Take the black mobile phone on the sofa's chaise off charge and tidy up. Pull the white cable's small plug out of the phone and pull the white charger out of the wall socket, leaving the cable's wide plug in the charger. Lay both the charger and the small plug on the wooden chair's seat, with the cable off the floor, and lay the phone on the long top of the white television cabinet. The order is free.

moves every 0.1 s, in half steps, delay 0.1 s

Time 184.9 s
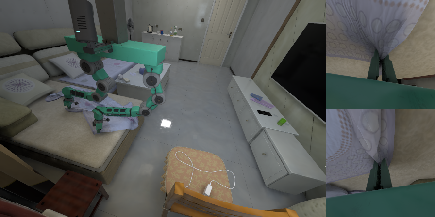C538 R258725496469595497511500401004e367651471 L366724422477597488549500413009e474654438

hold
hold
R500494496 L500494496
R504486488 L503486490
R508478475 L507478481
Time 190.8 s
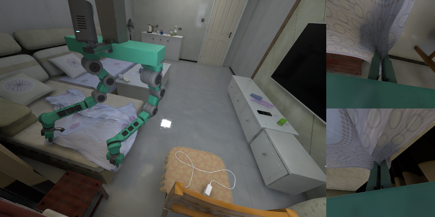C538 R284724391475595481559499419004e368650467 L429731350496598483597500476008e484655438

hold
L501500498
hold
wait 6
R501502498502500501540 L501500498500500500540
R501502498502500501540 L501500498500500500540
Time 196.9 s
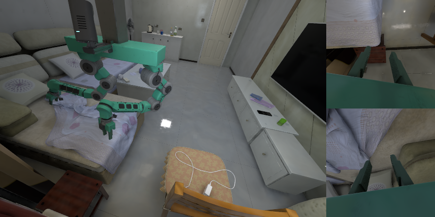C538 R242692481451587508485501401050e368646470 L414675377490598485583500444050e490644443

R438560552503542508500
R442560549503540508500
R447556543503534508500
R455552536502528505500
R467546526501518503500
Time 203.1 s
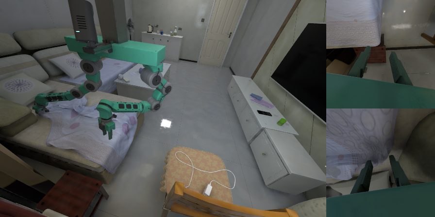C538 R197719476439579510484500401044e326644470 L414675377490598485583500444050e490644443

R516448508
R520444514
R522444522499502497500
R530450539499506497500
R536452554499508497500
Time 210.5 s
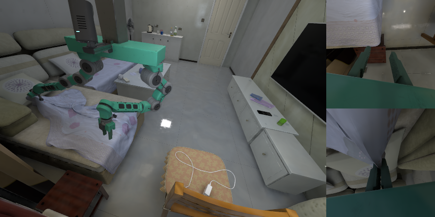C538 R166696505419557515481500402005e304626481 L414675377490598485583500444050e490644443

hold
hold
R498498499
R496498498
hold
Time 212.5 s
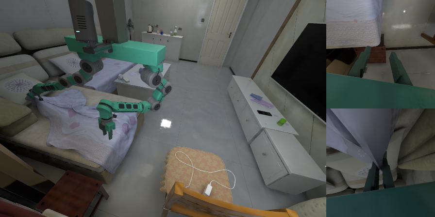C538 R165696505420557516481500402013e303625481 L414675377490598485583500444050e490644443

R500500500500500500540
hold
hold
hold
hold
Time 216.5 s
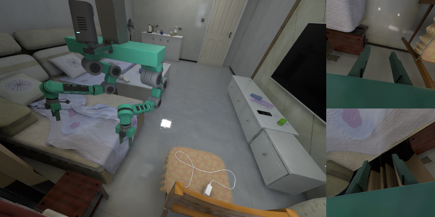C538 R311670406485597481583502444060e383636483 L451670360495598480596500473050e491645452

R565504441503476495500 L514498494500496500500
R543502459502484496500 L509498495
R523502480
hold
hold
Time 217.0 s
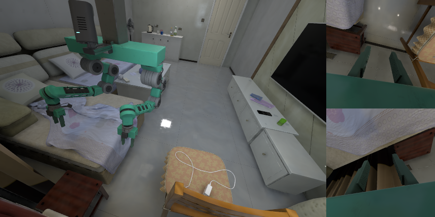C538 R325670393491598481591501459060e378636482 L454670359495598480597500476050e490645452

L500500500
hold
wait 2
R502500501
hold
hold
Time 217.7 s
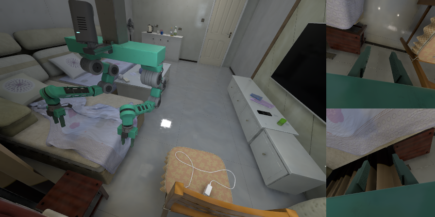C538 R326670393491598481591500459060e378636482 L454670359495598480597500476050e490645452

hold
B500500499
B499500496
B499501490
B498502482
B497502475
B497502469
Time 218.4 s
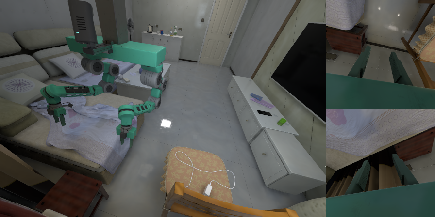C538 R324670397491598481590500456060e380636484 L451670358494598480596500473050e490645451

B496503463
L500500500 B496504457
B495504451
B495504446
B494505441
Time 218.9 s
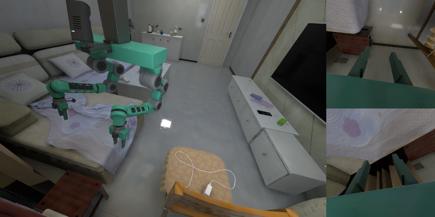C538 R319670414488598483582500443060e387636493 L439670357492598481591500459050e491644443

B493506436
B493506432
B493506428
B493506425
B492507422
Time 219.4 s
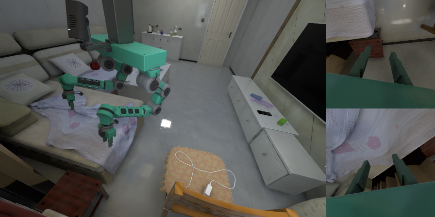C538 R317670445484598486566500425060e402636504 L419670360487598484578500438050e491644430

B492507420
B492507419
B492507418
B492507417
B492507417
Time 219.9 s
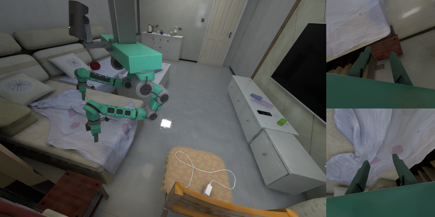C538 R324670482481598492540500408060e424636512 L396670370483598489555500417050e485644414

B491507417
B491507419
B492507420
B493507421
B493507425
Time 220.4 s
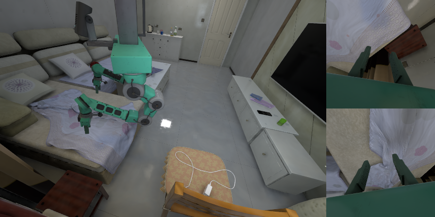C538 R344670516479598498509500400060e447636513 L376670387480598495527500404050e475644401

B492507428
B493506433
B494505435
B494505440
B494504446
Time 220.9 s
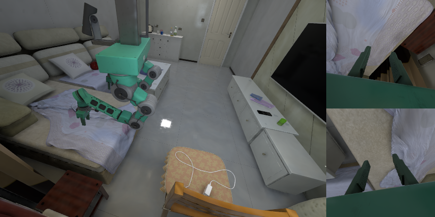C538 R368670538479598504482500402060e467636508 L365670405480598500500500400050e464644393

B495504451
B496504457
B496503463
B497502469
B498502475
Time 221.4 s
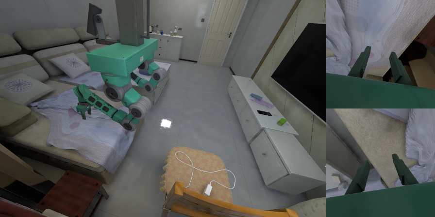C538 R387670549480598507465500406060e479636502 L360670419480598504482500402050e455644389

B498502482
B498501489
hold
hold
R499500502
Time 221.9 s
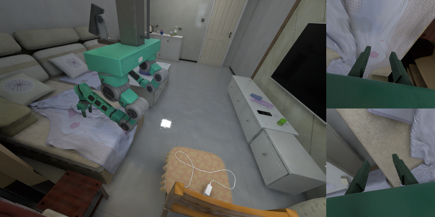C538 R393670552481598509459500409060e483636500 L359670424480598505476500403050e452644388

hold
hold
hold
hold
hold
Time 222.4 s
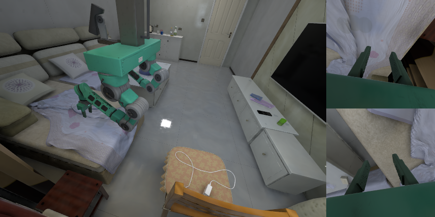C538 R393670552481598509459500409060e483636500 L359670424480598505476500403050e452645388

hold
B501500496
B502501489
B503502480
B504502472
B505503464
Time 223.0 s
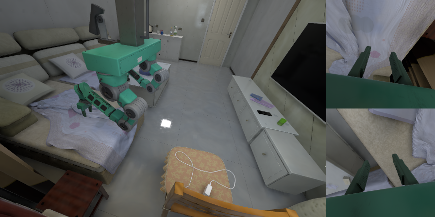C538 R396670554481598509456500410060e483636499 L357670427480598506473500404050e449645388

B507504457
B508504449
B509504443
B510504437
B510505432
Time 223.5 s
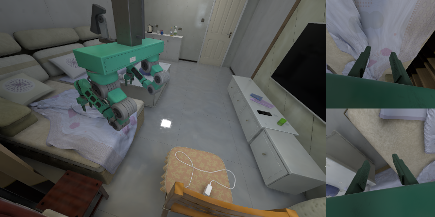C538 R410670562483598512441500419060e487636492 L350670444482598509456500410050e434644389

B511505427
B512506425
B512506421
B512506420
B513506418
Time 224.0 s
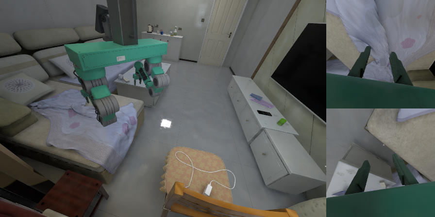C538 R436670569487598517421500439060e490636481 L345670472485598514433500426050e411644397

B513506418
B512505421
B512505422
B512505426
B511506429
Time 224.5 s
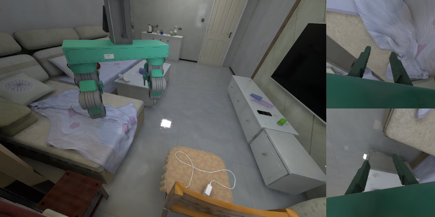C538 R466670568493598520406500466060e490636467 L350670504490598518414500450050e389644412

B510505432
B510505437
B509504445
B508504451
B506503458
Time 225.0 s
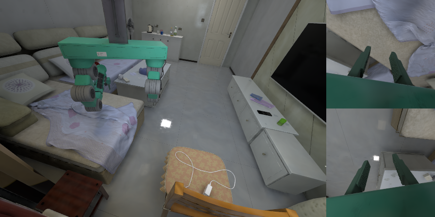C538 R488670561498598521400500490060e487636457 L360670527494598520404500473050e375644429

B505503465
B504502473
B502501482
B501500491
hold
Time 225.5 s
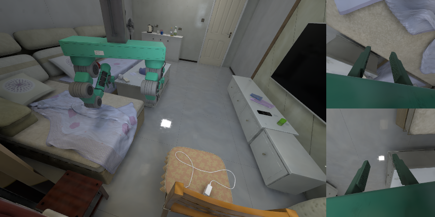C538 R499670556501598521400500502060e485636453 L367670538497598520401500485050e370644438

hold
hold
hold
hold
hold
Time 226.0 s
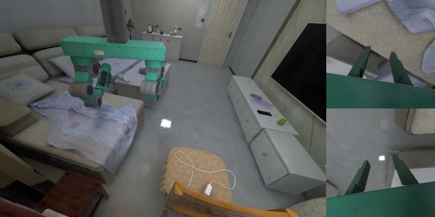C538 R499670555501598521400500503060e485636453 L367670538497598520401500485050e370645438

R487504494500500500520e503506495 L496504498500496500510
R472510488 L492508494500492500500
R444520477498500499500 L482516487500486500500
R422528468497502501500e509504482 L476524481498478499500e504510482
R405534462497502501500 L467536477498470499500e507512477
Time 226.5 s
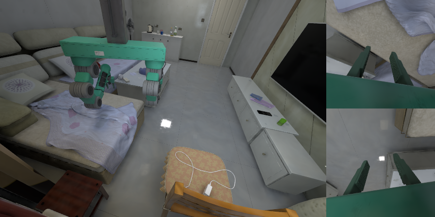C538 R491673552501598520400501503068e486637450 L365672536496598520402500478055e370645436

R398536458497502501500e519512480 L461540474500466500500e509516473
R398538458e521506488 L459542471500464500500e512516472
R396536457497500501500 L459542471498462499500e512510475
R396538457497502501500 L459544471498462499500
R395536459e521500506 L459544471498462499500e515506478
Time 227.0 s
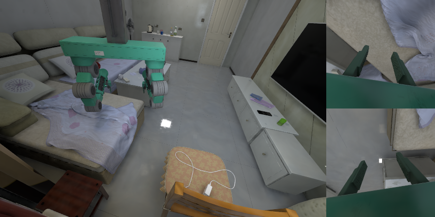C538 R465682542502598518400501504080e495640444 L355683529491598517414501449060e373649430

R393538458496502503500e519496512 L459542471500462500500e516512481
R393536458 L459542471500462500500
R395536459497500501500 L461544472498462499500
R393536458497500501500 L461542472498464499500
R399536461496502503500 L463536475499468502500
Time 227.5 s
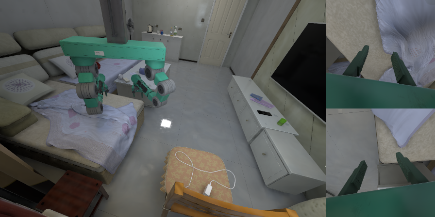C538 R438691531502599516400501506080e501640451 L345694522487598512436501423060e377650425

R408532465496502503500 L471530477499474502500
R433524473 L481522484500482500500
R457514483 L489514490500488500500
R479506492 L496506496
hold
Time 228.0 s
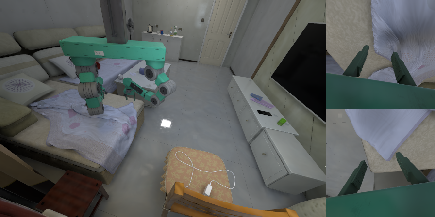C538 R421698524501599514400500507080e497642460 L339700518484598509452500413060e380650424

L500500500
hold
hold
R499508506498498499495 L496508504499498497500
R499520515e491516505 L488518510499496497500
R497538528497496501500e485526508 L476534517499494497500
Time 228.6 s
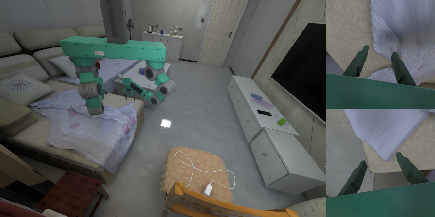C538 R420698524501599514400500506080e496642461 L338701518485599508452500412060e381650425

R496552536497492501500e479528512 L467546522499492497500
R495560542497490501500 L463554524499492497500
R496562540497492501500 L466556523498492499500
R497556532497494501500 L473552518498494499500
R501548521 L482546509500496500500
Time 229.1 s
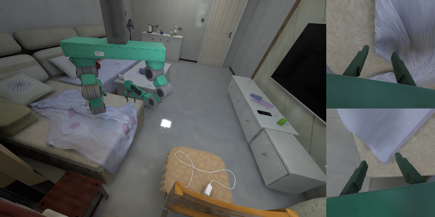C538 R419711533500599511400500500075e491648464 L331713523487599506458500409060e379655434

R501544512500498500500 L489540504
R502542505 L493540501
R502536505 L496536500500500500500
R500528504 L496526503
R499514502 L497514501
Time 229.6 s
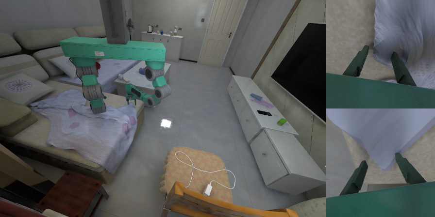C538 R420723537500599510400500498075e488651466 L328723524487599505459500409060e378657437

R500506500
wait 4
R501500498500500500460 L500500500500500500460
R500500500500500500460 L500500500500500500460
R500500500500500500460 L500500500500500500460
hold
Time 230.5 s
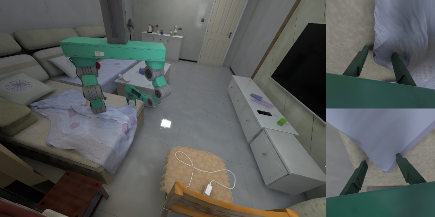C538 R419725537500599510400500499075e488651466 L327725525487599505459500409059e378658437

R500500500500500500460 L500500500500500500460
R500500500500500500460 L502500501500500500460
R500500500500500500460 L502500501500500500490
R500500500500500500460 L500500500500500500490
R502500501500500500490 L500500500500500500491
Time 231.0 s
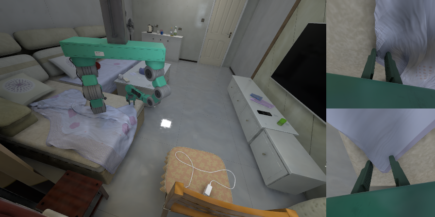C538 R419725537500599510400500499039e488651466 L328725525487599505459500409018e378657437

R500500500500500500490 L500500500500500500495
R500500500500500500490 L500500500500500500495
R500500500500500500494 L500500500500500500495
R500500500500500500493
R500500500500500500490
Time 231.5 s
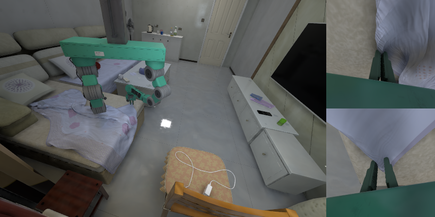C538 R419725537500599510400500499022e488651466 L327725525487599505459500409004e378657437

R500500500500500500490
R500500500500500500492
R500500500500500500493
R500500500500500500493
R500500500500500500493
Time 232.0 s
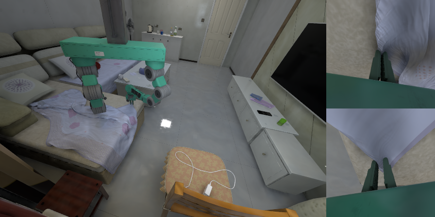C538 R419725537500599510400500499014e488651466 L327725525487599505459500409004e378657437

hold
hold
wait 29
R504496502 L500496504
R506488505 L502486510
R513478509 L506478523
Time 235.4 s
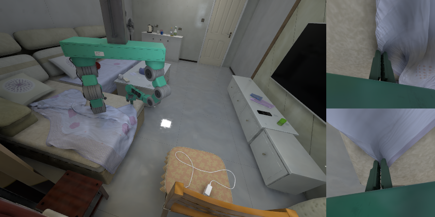C538 R420724537500599510400500499005e489651466 L327725525487599505459500409004e378658437

R523470512500502500500 L513474538500502500500
R538472514500508500500 L521478553500504500500
R553480520500516500500 L527486567502506501500
R564492520501522498500 L530494575502508501500
R569496523501526498500 L532498576502510501500
